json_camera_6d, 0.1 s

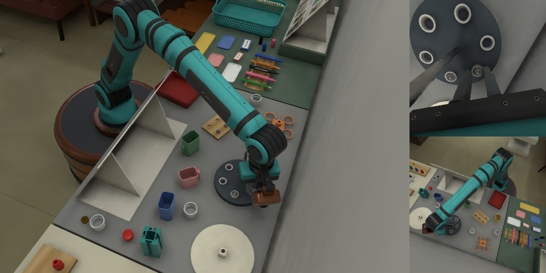R 152 159 1016, -2 63 78, 99 -9 10, 24. Base. Camera 932, 3 -63 -78
{"arm": {"position": [0.152, 0.159, 1.016], "rotation": [-0.134, -0.773, 0.620, 0.991, -0.090, 0.102], "gripper": 0.024}, "base": [0.000, 0.000, 0.000]}

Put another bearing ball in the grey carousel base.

{"arm": {"position": [0.159, 0.121, 0.984], "rotation": [-0.141, -0.789, 0.597, 0.990, -0.096, 0.107], "gripper": 0.024}, "base": [0.000, 0.000, 0.000]}
